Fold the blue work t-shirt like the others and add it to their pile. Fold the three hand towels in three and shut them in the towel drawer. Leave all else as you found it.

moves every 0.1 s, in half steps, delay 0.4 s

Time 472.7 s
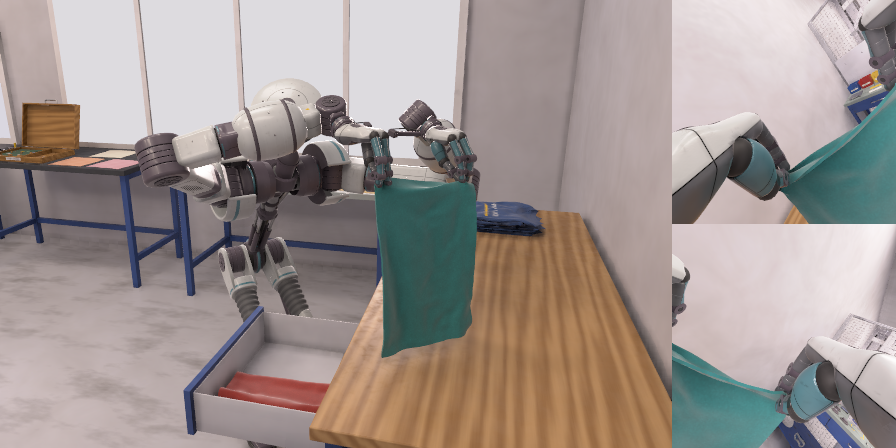C519 R528580574527584453541446427000t520546654i530566656m505565655e392576594 L579586604528584453459555573000t519447650i525431654m506438651e611623724

R490474544495490497500e492506498 L480474561496490498500
R490478544495490496500e501518494 L478474561496490498500
R493482543497490496500e500512496 L481478555499490497500
R493486539498492499500 L483484550499492497500
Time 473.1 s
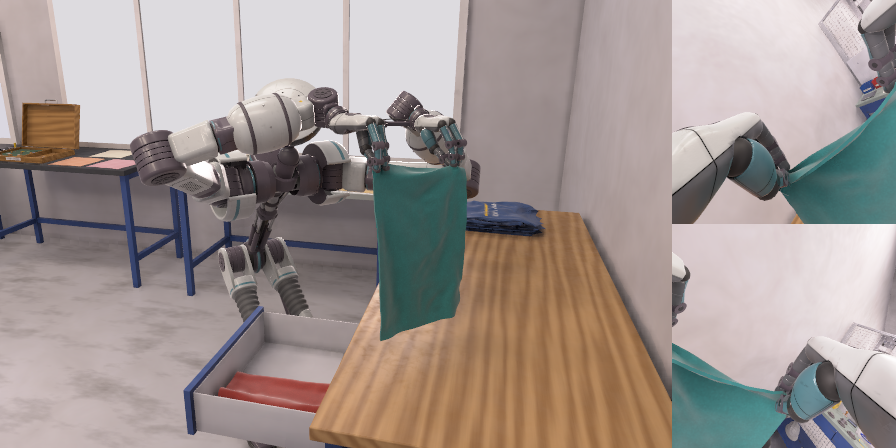C519 R527574583532582452545443431000t520546654i530566656m505565655e390574594 L576580616532582452455558568000t518447650i525431654m506438651e612619727

R493488534498494499500 L486488544498492499500t507473488
R495492529498494499500 L489490537498494499500
R497492521498496499500 L490492526501496498500m501504498e501478512
R498496514498498499500 L494496517m501505498e501476516
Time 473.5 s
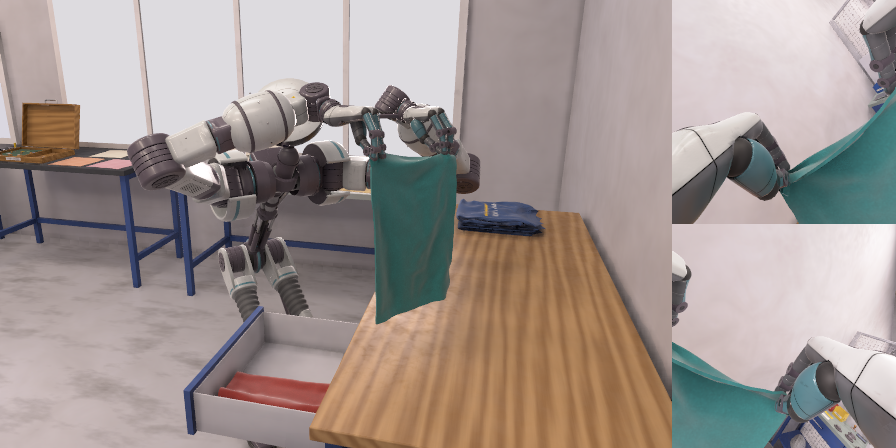C519 R525569592537580452549440437000t521546654i530567656m505565655e389576594 L572575629537579452452561563000t518447650i525431654m506438651e613615730

L496496509500498500500t507473487i504523490e500484509
Le501496503
Lt505473487i500523490
Lt504477489i495516493
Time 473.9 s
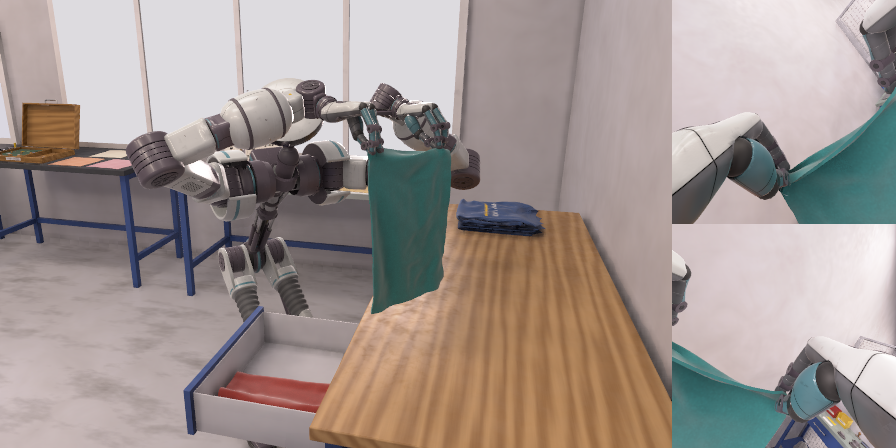C519 R524567598539579452550438440000t521547654i530567656m505565655e388575594 L570573636540578452450562560000t519447651i525431654m506438651e613612733

R500500500
Li495517492m500506497
Lt505477489m500507497
hold
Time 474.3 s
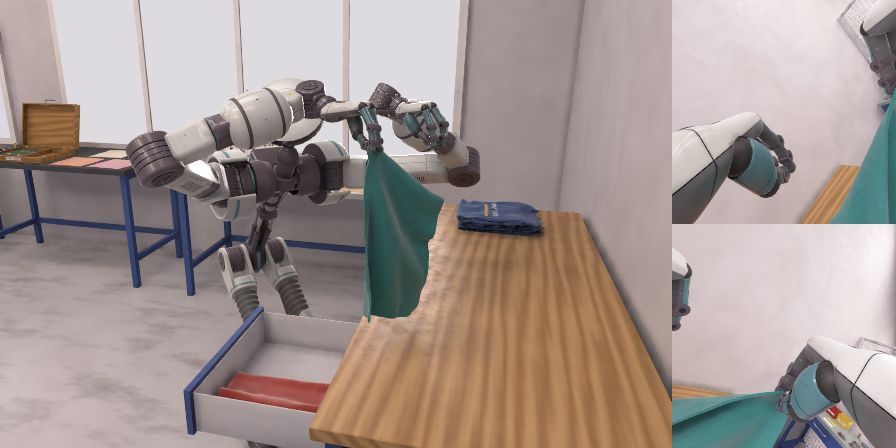C519 R524568598539578452550438440000t521547654i530567656m505565655e388575594 L570572637540578452450562560000t521442649i534437653m507437652e613610734

Lt504480490i492511494
Lt503485492i493509495m501507497
Lt502492496i496507497m500504499
Lt503499499i500505499m500503500
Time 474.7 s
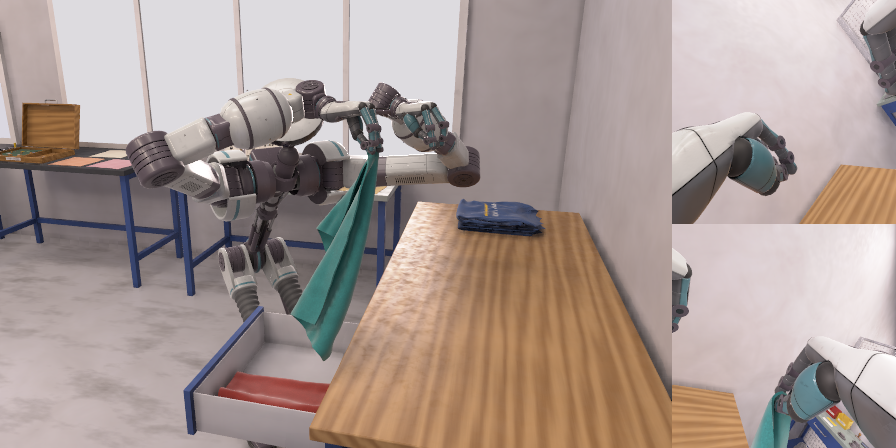C519 R524568598539578452550438440000t521547654i530567656m505565655e388575594 L570572637540578452450562560000t522437648i536442651m506437652e613610734

Lt501506502i500500501m500500501
Lt500512503i500495502m500497501
Lt500513503i500494502m500497502
Lt499513503i501494502m499496502
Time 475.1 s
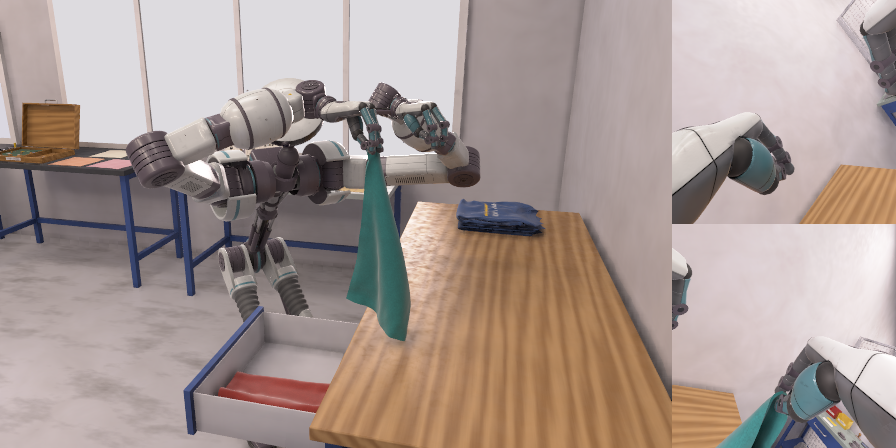C519 R524568598539578452550438440000t521547654i530567656m505565655e388575594 L570572637540578452450562560000t519436647i532439653m505436653e613610734

Li501494503
Lt498512503i502494503m499495503
Lt498512503i502493503
Lt498512502
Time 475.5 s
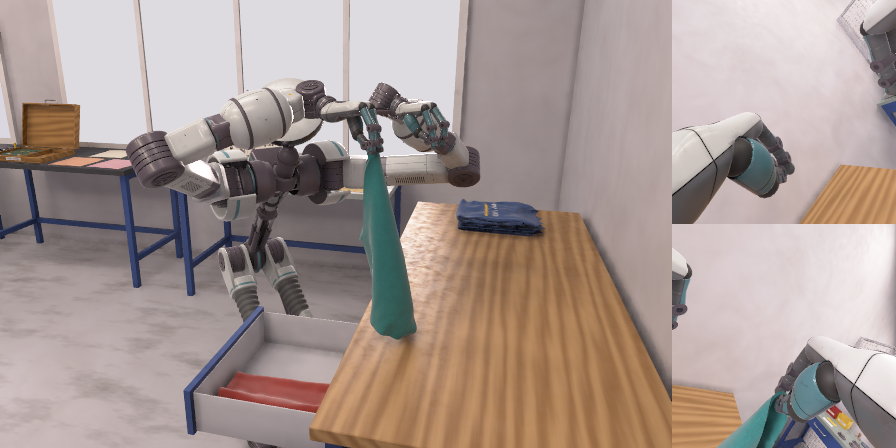C519 R524568598539578452550438440000t521547654i530567656m505565655e388575594 L570572637540578452450562560000t519439647i532438653m505437653e613610734

Lt500503501i499500500m500499500
Lt503487496i498511495m501505497
Lt505474491i497519491m502510495
Lt501512504i499498501m501501501
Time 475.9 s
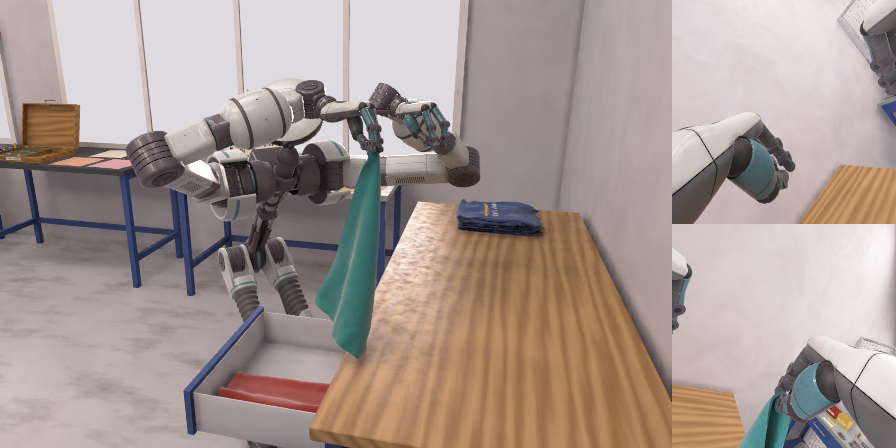C519 R524568598539578452550438440000t521547654i530567656m505565655e388575594 L570572637540578452450562560000t517450649i534431657m504432656e613610734

Lt500514505
Lt500511504
Lt501502501
Li499500500
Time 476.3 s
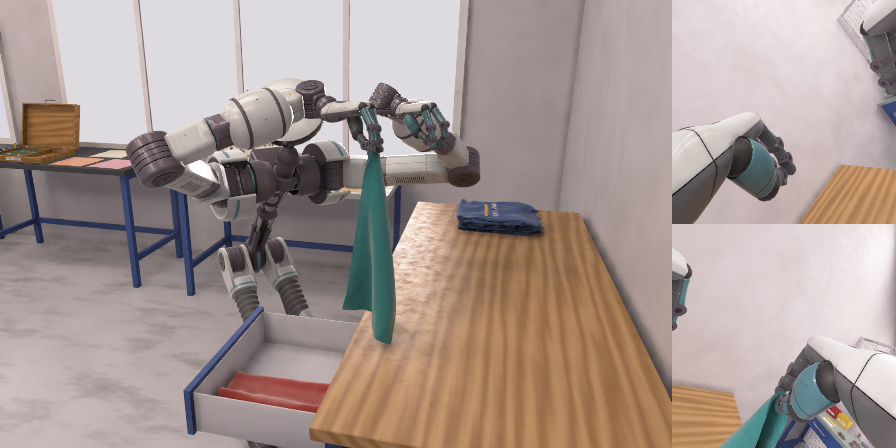C519 R524568598539578452550438440000t521547654i530567656m505565655e388575594 L570572637540578452450562560000t519442648i535440654m505435654e613610734

Li499501499m500501499
Lt501499501i499501499
hold
Lt501498501m501500500
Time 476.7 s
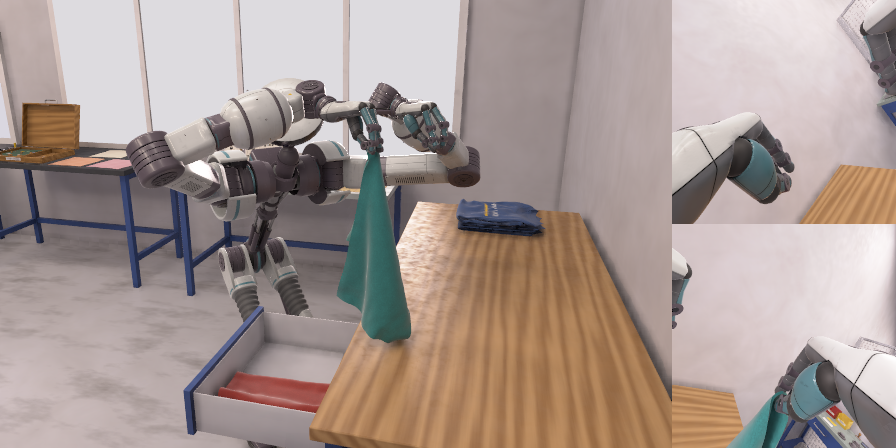C519 R524568598539578452550438440000t521547654i530567656m505565655e388575594 L570572637540578452450562560000t519454652i532434656m505434656e613610734

Lt501496501i499500500
hold
Lt502490497i499508497m500504498
Lt502486495i499510496m500505498
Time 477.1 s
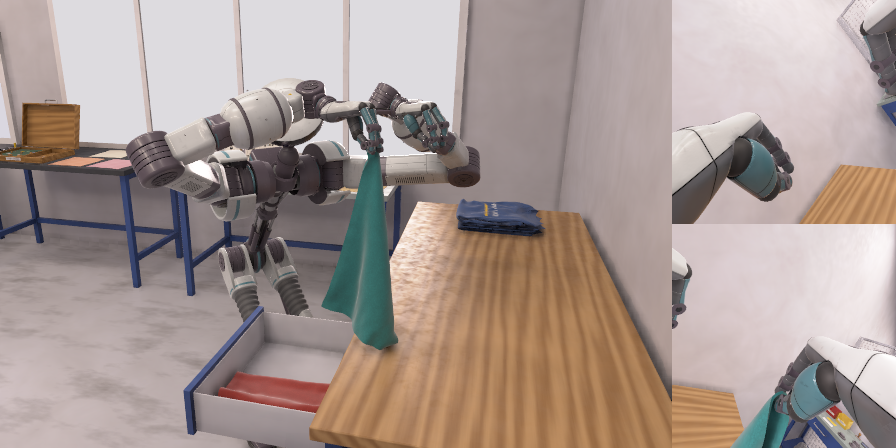C519 R524568598539578452550438440000t521547654i530567656m505565655e388575594 L570572637540578452450562560000t520453653i531435655m505435655e613610734

Lt502489495
Lt502491497i499508497m500502499
Lt501496498i500504499m501500500
Lt501500499i501501499m500499500
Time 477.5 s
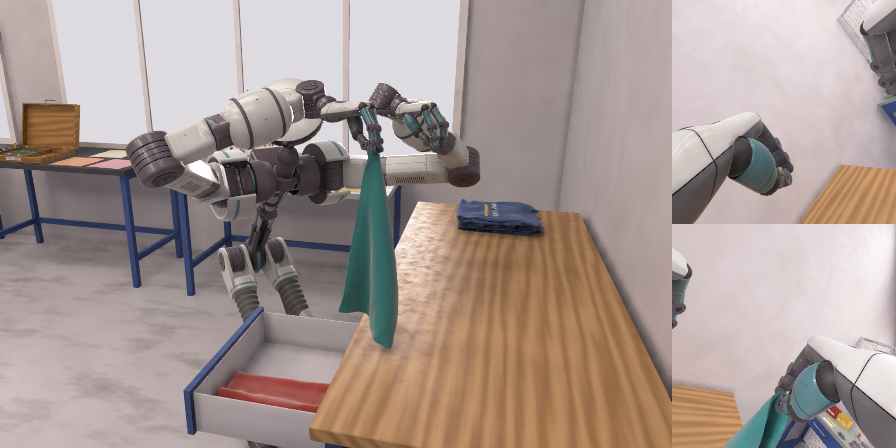C519 R524568598539578452550438440000t521547654i530567656m505565655e388575594 L570572637540578452450562560000t521449653i530436655m506437654e613610734

Li501501499 B500500504
B500500500
Li500501500
hold
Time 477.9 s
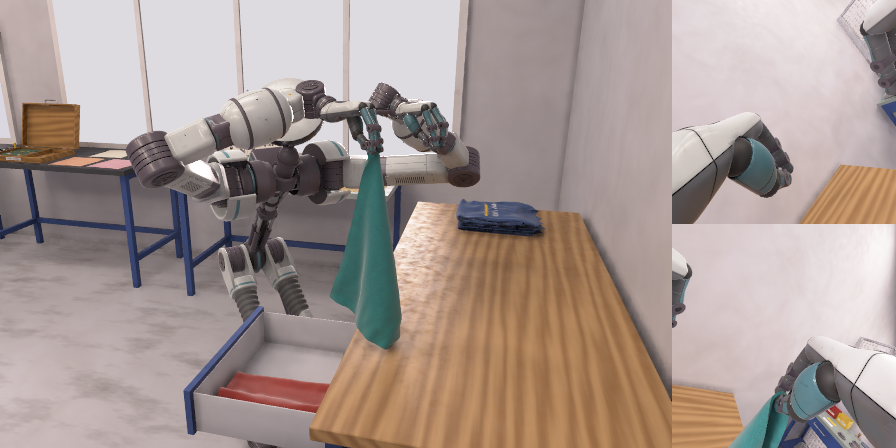C519 R524568598539578452550438440000t521547654i530567656m505565655e388575594 L570572637540578452450562560000t520450652i530436655m506438654e613610734

hold
hold
hold
hold
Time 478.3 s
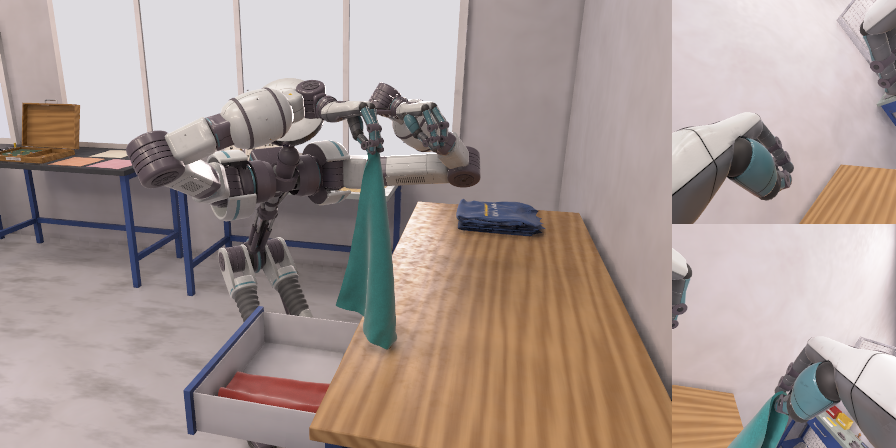C519 R524568598539578452550438440000t521547654i530567656m505565655e388575594 L570572637540578452450562560000t521450652i531435655m506437654e613610734

Lt501498500i499502499
hold
Lt501497500
hold
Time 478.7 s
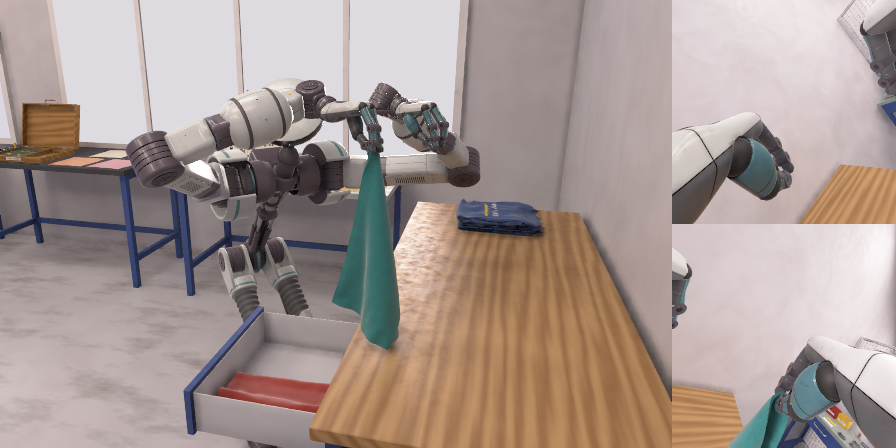C519 R524568598539578452550438440000t521547654i530567656m505565655e388575594 L570572637540578452450562560000t521450652i531436655m506437654e613610734

hold
hold
hold
hold
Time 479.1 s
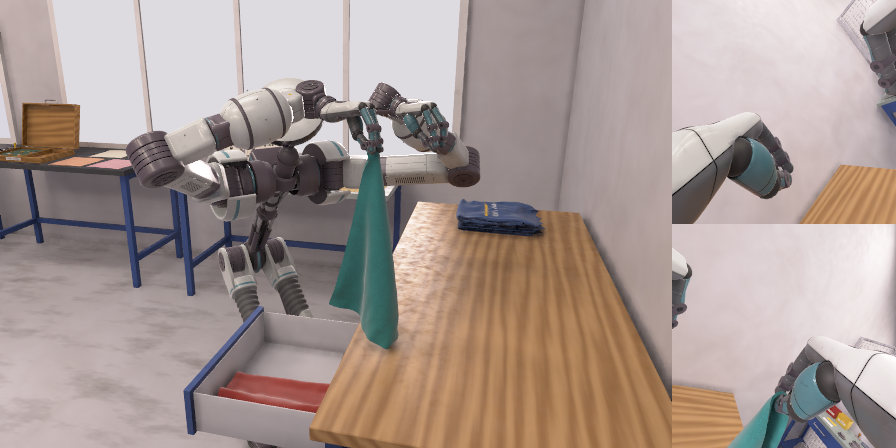C519 R524568598539578452550438440000t521547654i530567656m505565655e388575594 L570572637540578452450562560000t521450653i530436654m506437654e613610734

hold
hold
hold
hold
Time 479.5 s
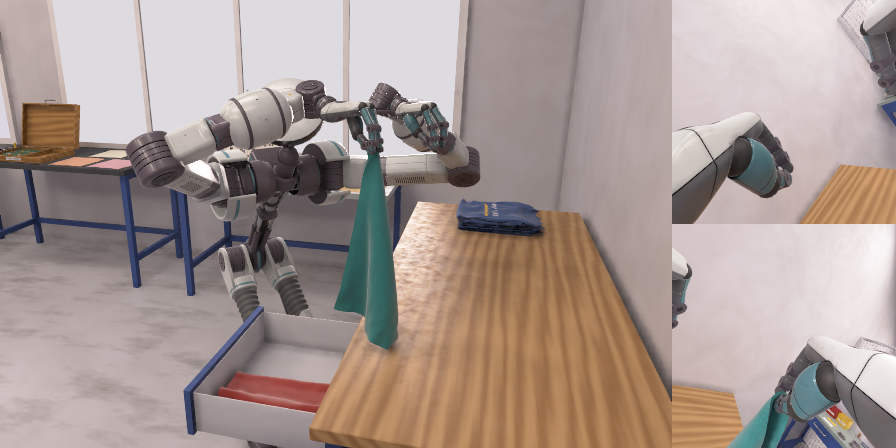C519 R524568598539578452550438440000t521547654i530567656m505565655e388575594 L570572637540578452450562560000t521450653i530435654m506437654e613610734

hold
hold
Lt501498499
hold
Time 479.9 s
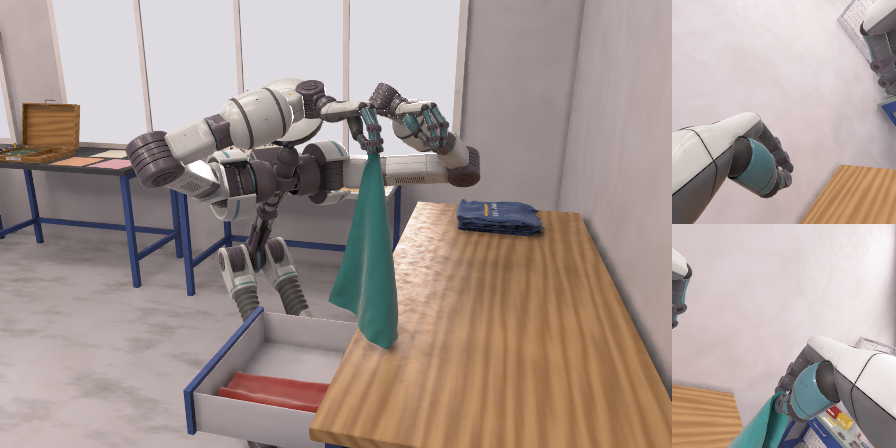C519 R524568598539578452550438440000t521547654i530567656m505565655e388575594 L570572637540578452450562560000t521450653i530435654m506437654e613610734

hold
hold
hold
hold
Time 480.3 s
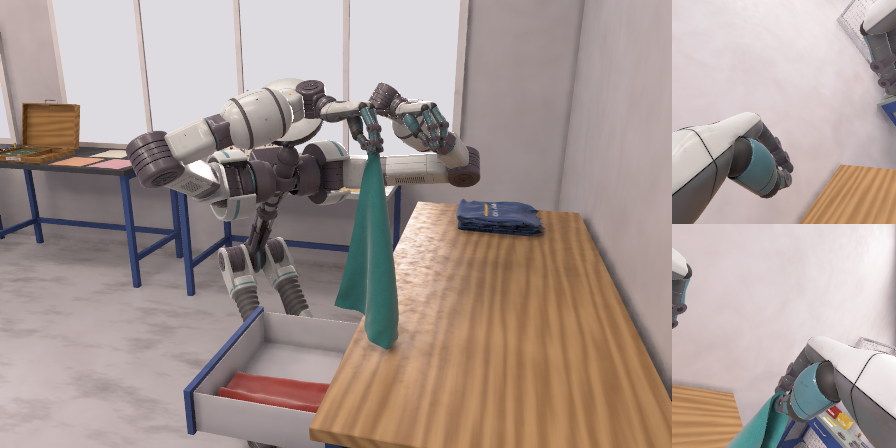C519 R524568598539578452550438440000t521547654i530567656m505565655e388575594 L570572637540578452450562560000t521450652i530435654m506437654e613610734

hold
hold
hold
Li500502500
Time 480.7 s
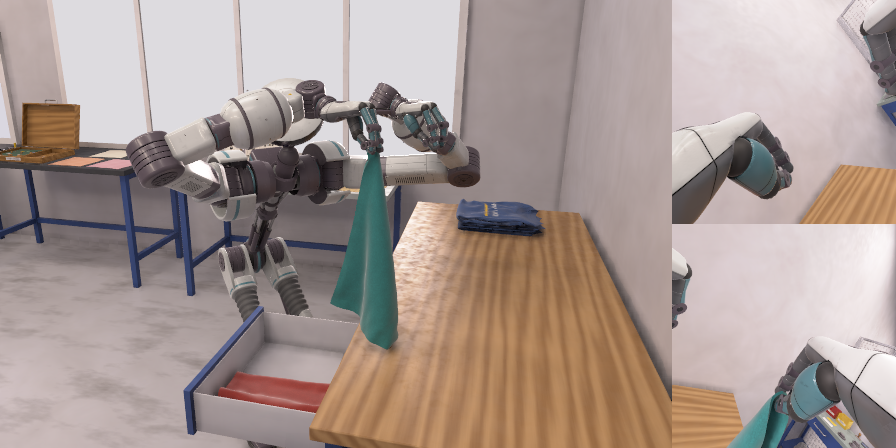C519 R524568598539578452550438440000t521547654i530567656m505565655e388575594 L570572637540578452450562560000t521450652i530435654m506437654e613610734

hold
hold
Li500502499
hold
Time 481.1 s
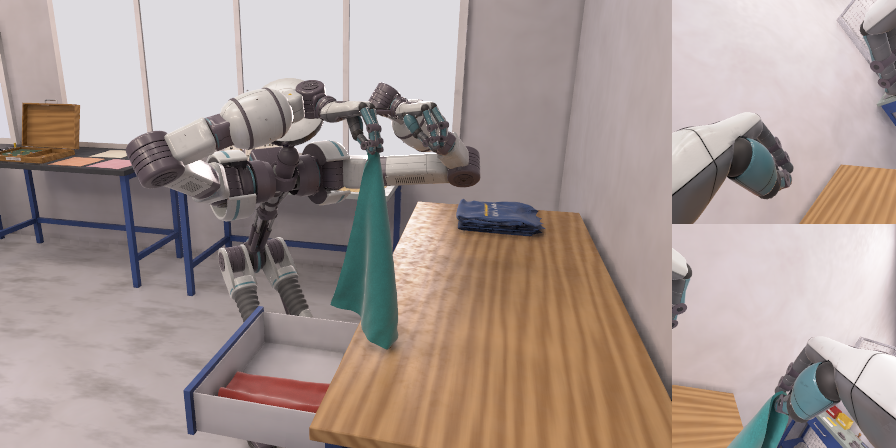C519 R524568598539578452550438440000t521547654i530567656m505565655e388575594 L570572637540578452450562560000t521450652i530435655m506437654e613610734

hold
hold
hold
hold
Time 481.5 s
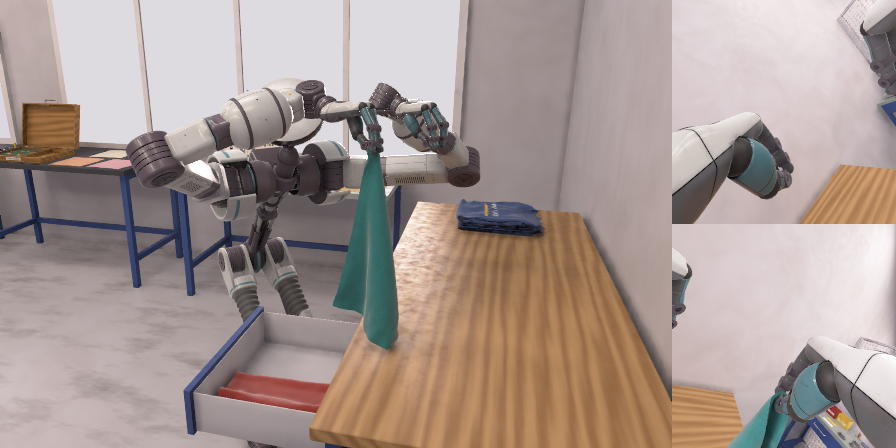C519 R524568598539578452550438440000t521547654i530567656m505565655e388575594 L570572637540578452450562560000t521450652i530436655m506437654e613610734

hold
hold
hold
hold
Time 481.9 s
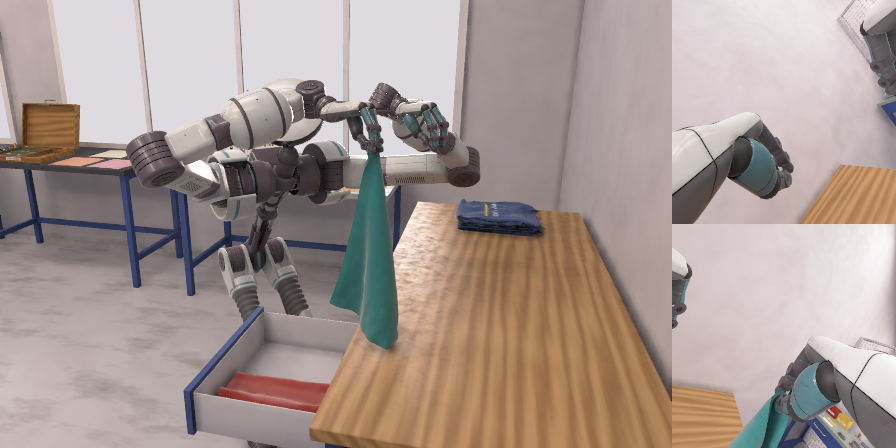C519 R524568598539578452550438440000t521547654i530567656m505565655e388575594 L570572637540578452450562560000t521450652i530436655m506437654e613610734

hold
B500500501
B500500507
B500499518
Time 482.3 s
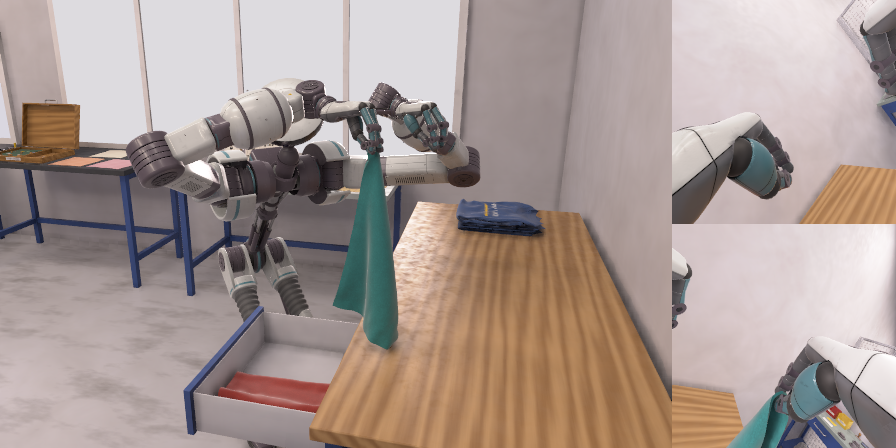C519 R524568598539578452550438440000t521547654i530567656m505565655e388575594 L570572637540578452450562560000t521450652i530436655m506437654e613610734

B500499532
B501498545
B501498555
B501498563
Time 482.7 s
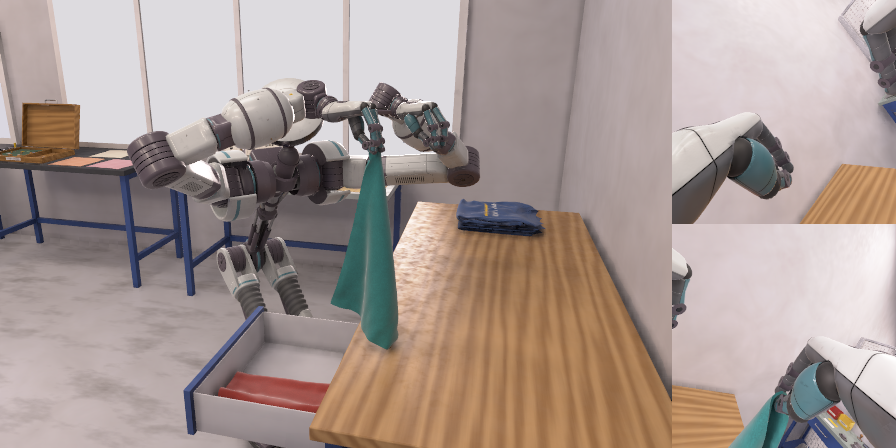C519 R528568600541578453552438441000t521547654i530567656m505565655e392575593 L572572640541578454448562559000t521450652i530436655m506437654e613610738

B501497569
B501497573
B501497575
B501497573
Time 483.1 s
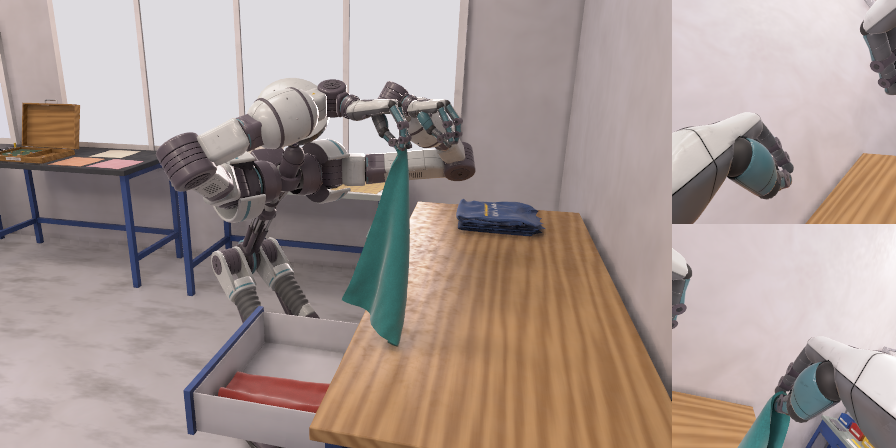C519 R551568616548579460561438450000t521547654i530567656m505564655e418575587 L588572662548578461439562550000t521450652i530436655m506437654e613610766

B501497569
B501498562
B501498553
Lt501497500i499503499 B500498543
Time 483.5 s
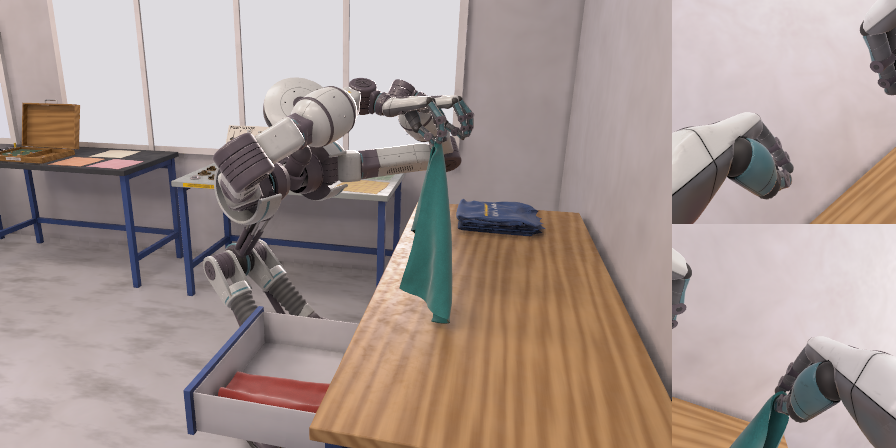C519 R577568643555579472570438465000t522547654i530567656m505564655e454575585 L603572696556578472430562535000t521450652i530436655m506437654e604610803

B500499531
B500500518
Lt501498499i500502499
hold
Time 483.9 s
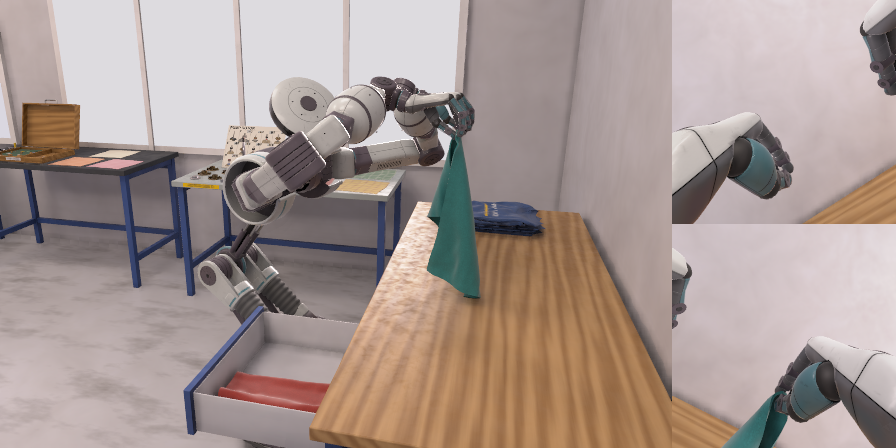C519 R593568667559579481575438477000t522547654i530567656m505564654e481575589 L610572724559578482425562523000t521450652i530436655m506437654e593610829

hold
hold
hold
hold
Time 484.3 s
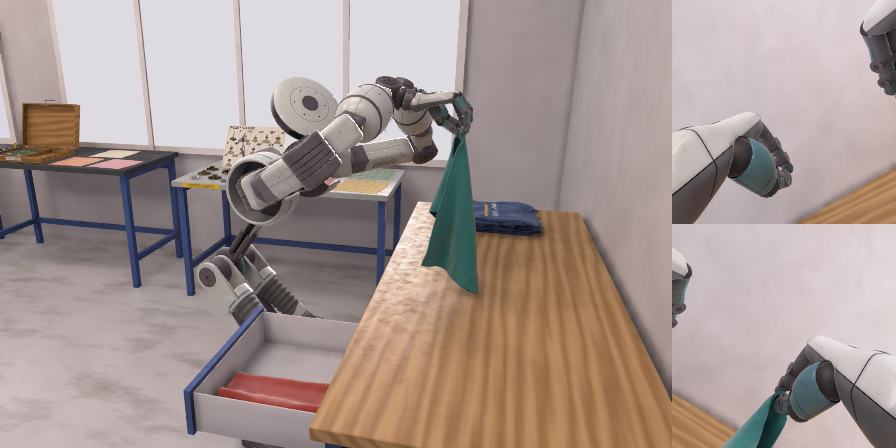C519 R595568672560578483576438479000t522547654i530567656m505564654e486575590 L610572729560578484424562520000t520450653i530435655m506437654e590610834

hold
hold
hold
hold
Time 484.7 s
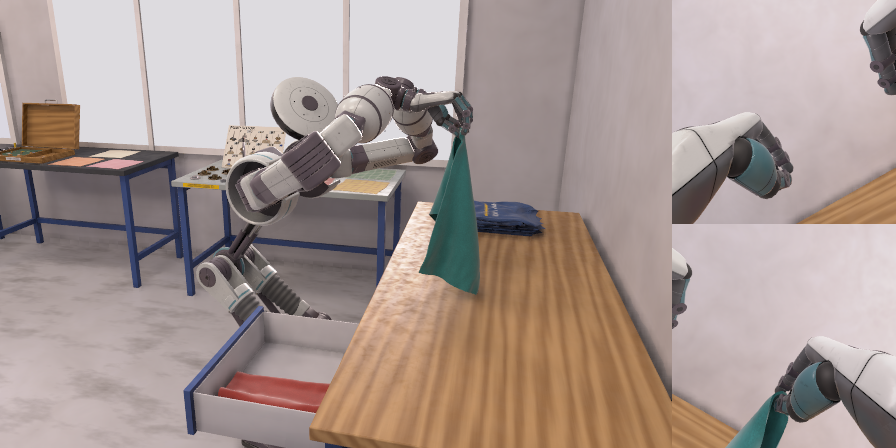C519 R595568672560578483576438479000t522547654i530567656m505564654e486575590 L610572729560578484424562520000t521450652i530435654m506437654e590610834

hold
hold
hold
hold
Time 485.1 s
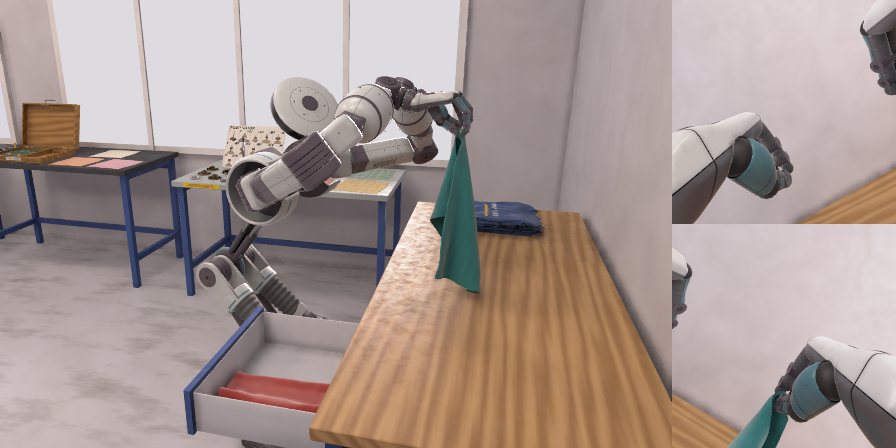C519 R595568672560578483576438479000t522547654i530567656m505564654e486575590 L610572729560578484424562520000t521450652i530435654m506437654e590610834

hold
hold
hold
hold
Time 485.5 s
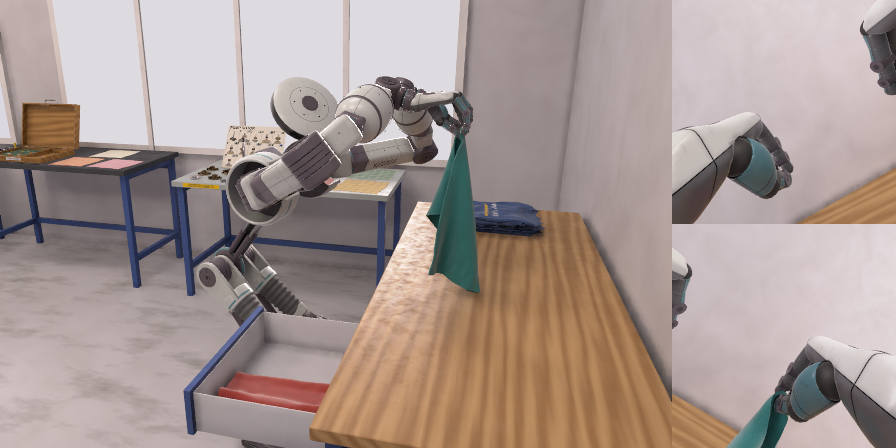C519 R595568672560578483576438479000t522547654i530567656m505564654e486575590 L610572729560578484424562520000t521450652i530435654m506437654e590610834

hold
hold
hold
hold
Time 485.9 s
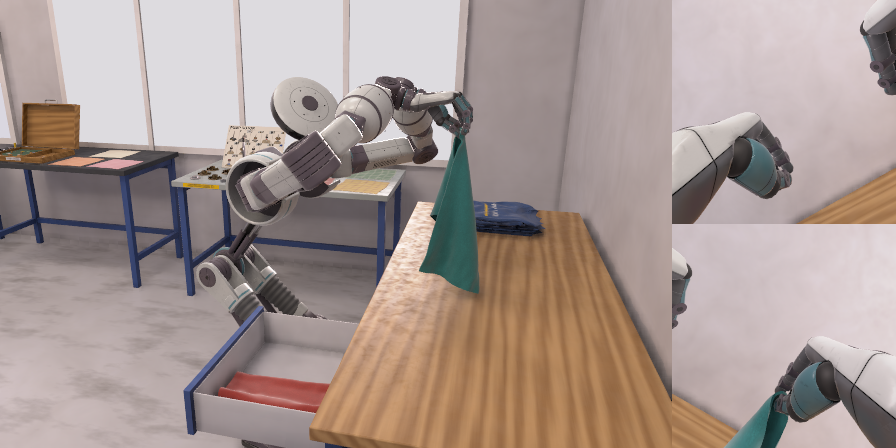C519 R595568672560578483576438479000t522547654i530567656m505564654e486575590 L610572729560578484424562520000t521450652i530435654m506437654e590610834

hold
hold
hold
hold
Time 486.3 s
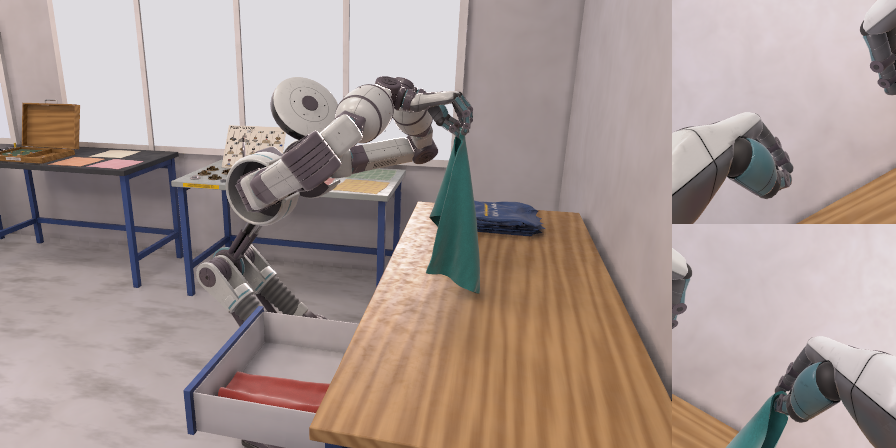C519 R595568672560578483576438479000t522547654i530567656m505564654e486575590 L610572729560578484424562520000t521450652i530435654m506437654e590610834

hold
hold
hold
hold
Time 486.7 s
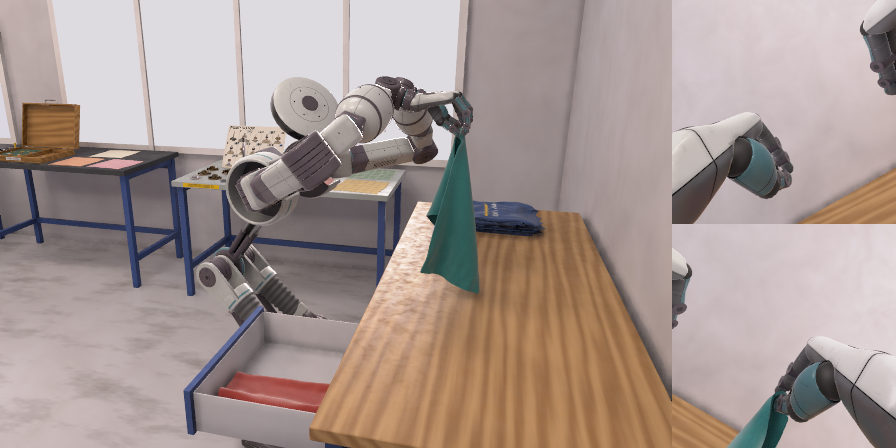C519 R595568672560578483576438479000t522547654i530567656m505564654e486575590 L610572729560578484424562520000t521450652i530435654m506437654e590610834

hold
hold
hold
hold
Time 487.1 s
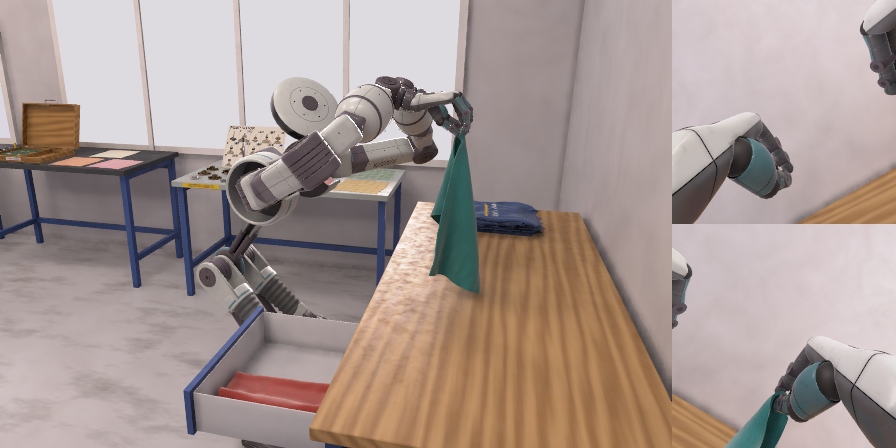C519 R595568672560578483576438479000t522547654i530567656m505564654e486575590 L610572729560578484424562520000t521450652i530435654m506437654e590610834

hold
hold
hold
hold
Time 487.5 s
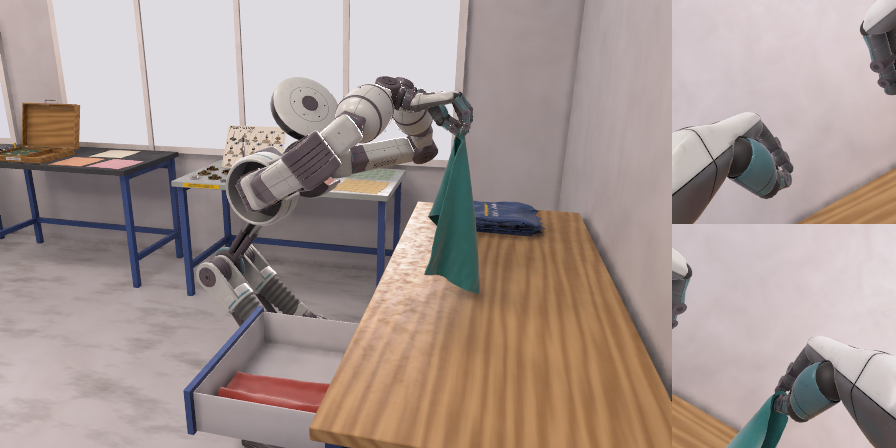C519 R595568672560578483576438479000t522547654i530567656m505564654e486575590 L610572729560578484424562520000t521450652i530435654m506437654e590610834

Lt500499499
hold
hold
Lt501498500i500501500
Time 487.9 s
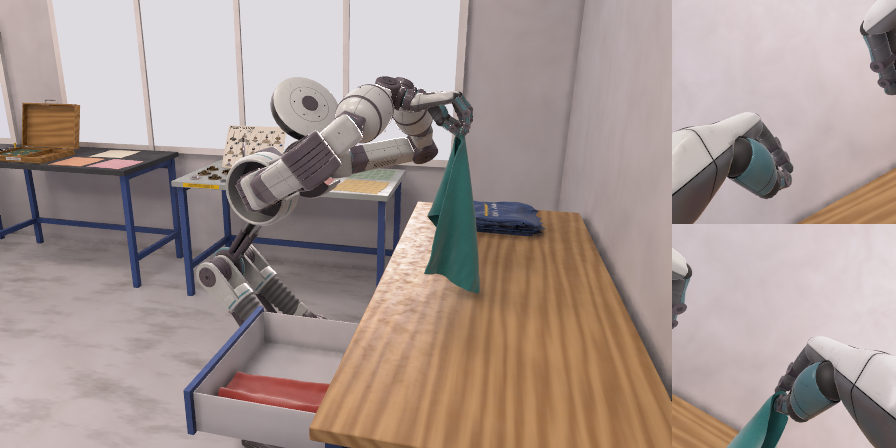C519 R595568672560578483576438479000t522547654i530567656m505564654e486575590 L610572729560578484424562520000t521450652i530435654m506437654e590610834

hold
hold
Li500502499
hold
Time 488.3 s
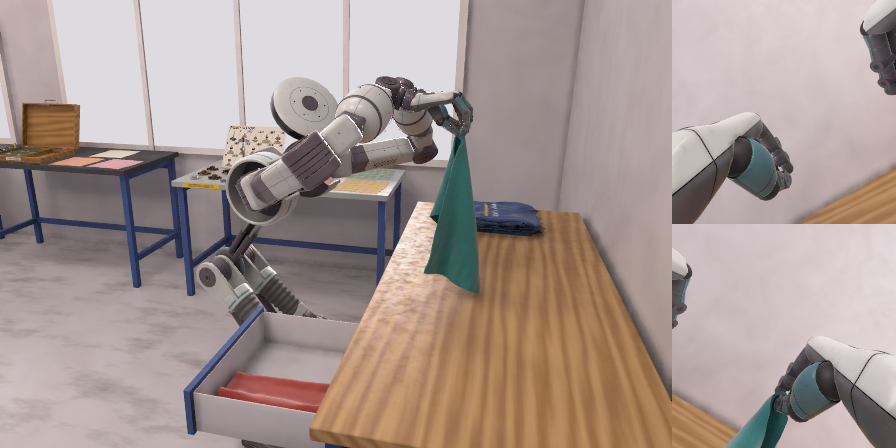C519 R595568672560578483576438479000t522547654i530567656m505564654e486575590 L610572729560578484424562520000t520450652i530436654m506437654e590610834

hold
hold
hold
hold
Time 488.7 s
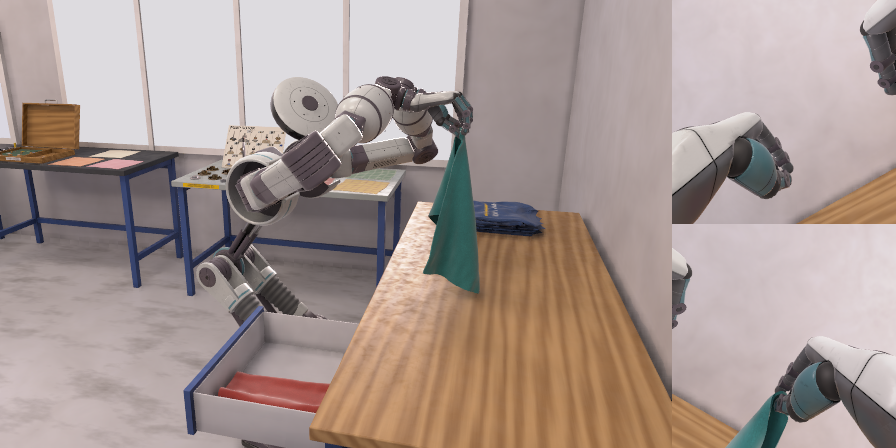C519 R595568672560578483576438479000t522547654i530567656m505564654e486575590 L610572729560578484424562520000t520450652i530436654m506437654e590610834

hold
Lt501498499
Lt501497499i499503499
Lt501497500
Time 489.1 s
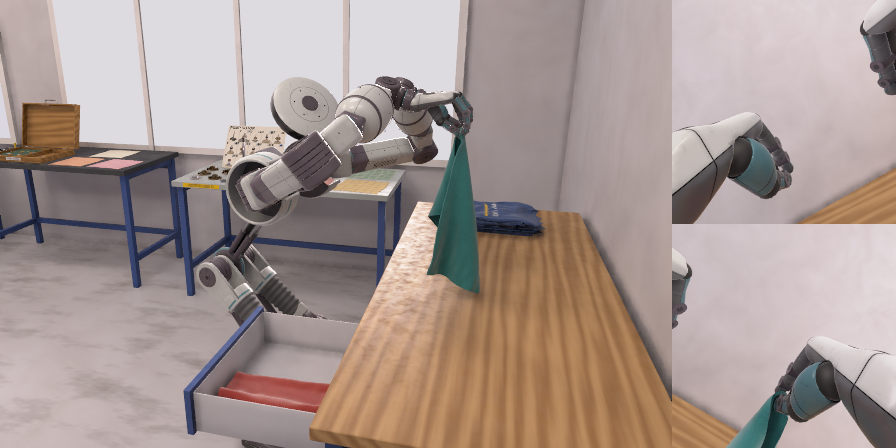C519 R595568672560578483576438479000t522547654i530567656m505564654e486575590 L610572729560578484424562520000t520450652i530436654m506437654e590610834

hold
hold
Lt501498499i501502499
hold
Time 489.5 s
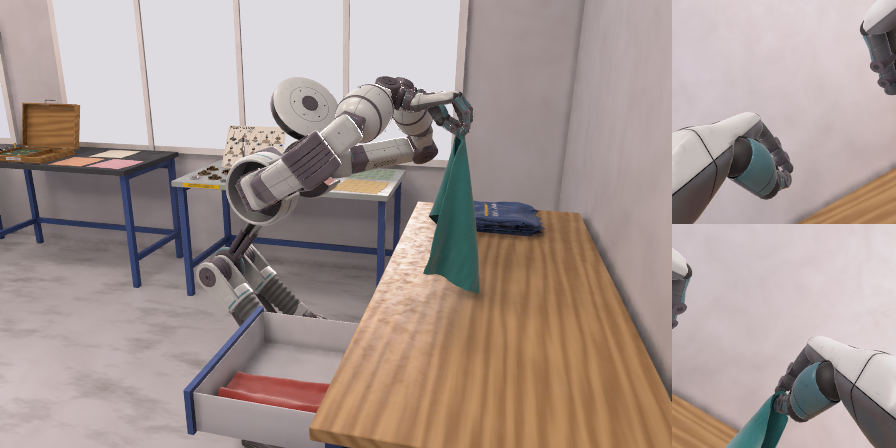C519 R595568672560578483576438479000t522547654i530567656m505564654e486575590 L610572729560578484424562520000t520450653i529436654m506437654e590610834

hold
hold
hold
hold
hold
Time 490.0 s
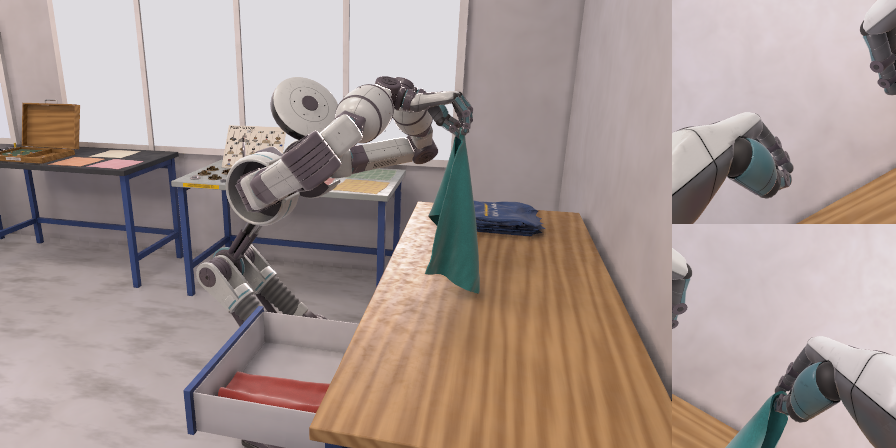C519 R595568672560578483576438479000t522547654i530567656m505564654e486575590 L610572729560578484424562520000t520450652i531435654m506437654e590610834

hold
Li499503500
hold
Li499503499
Lt501497500
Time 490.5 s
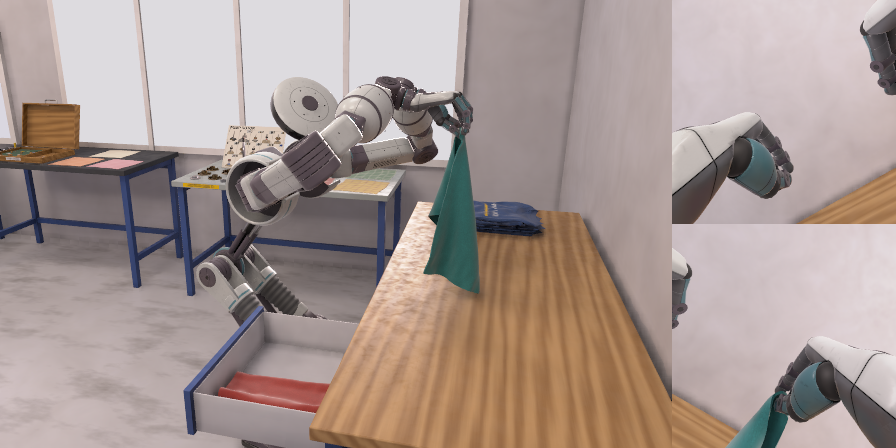C519 R595568672560578483576438479000t522547654i530567656m505564654e486575590 L610572729560578484424562520000t520450652i531435654m506437654e590610834

hold
R504498500500502500500 L500502500497500501500t501503500i500496500m500494501
R510494498500504500500 L500502500495498502500t500519501i501486501m499478503
R517490497500506500500 L501506503489498504500t501532501i500468501m500466502
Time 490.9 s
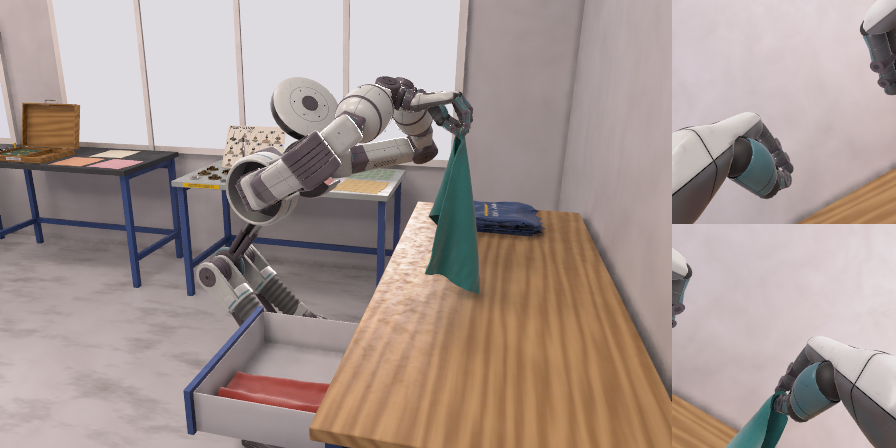C519 R595568672560578483576438479000t522547654i530567656m505564654e486575590 L610572729560578484424562520000t520450653i530436655m506437654e590610834

R522486495500508500500 L504508502484498506500t501531500i500474500m501475499
R530482497500510500500 L505510503480496506500i500478499m501484498
R537478495498512499500 L508510502477496507500m500492499
R540476494498514499500e528476529 L511514501474496508500
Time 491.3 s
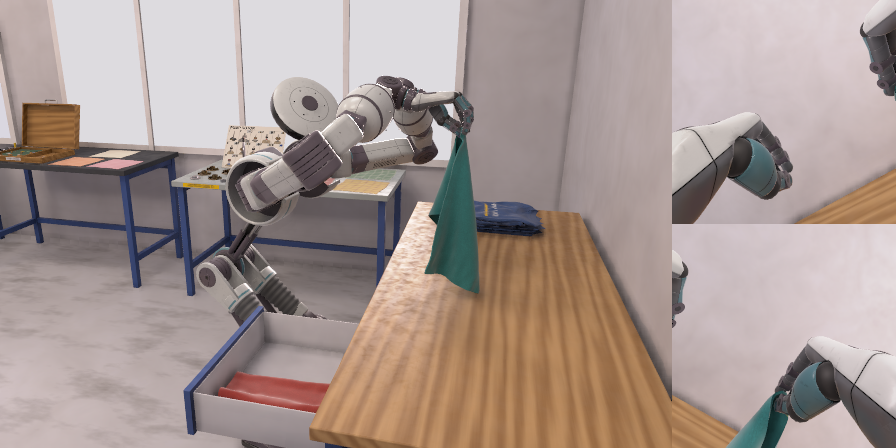C519 R596567671559579482575438478000t522547654i530567656m505564654e488574592 L610573729559578482424562518016t521461654i530426655m505422656e590611834

R540476494500514500500e528474531 L513514501473494510500
R540476494500514500500e528478531 L513514501473494510500m500499500
R540476494499514497500e529480531 L514514498474496508500
R540478494499514497500e530480534 L517516497474496508500
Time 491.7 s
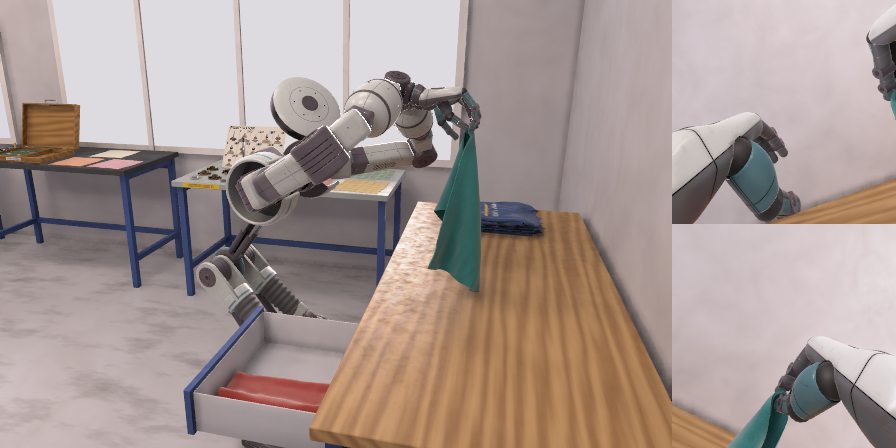C519 R603563670557579477573438472000t522547654i530567656m505564654e494570597 L611575729556578471420560506066t522486653i530399655m506399654e590617835

R541476497498514499500e530478536 L517514497474494508500
R541478497498514499500e531482537 L519516498474494508500
R541476497499514497500e529480538 L520516496472496507500
R541476497498514499500 L521518497473496510500
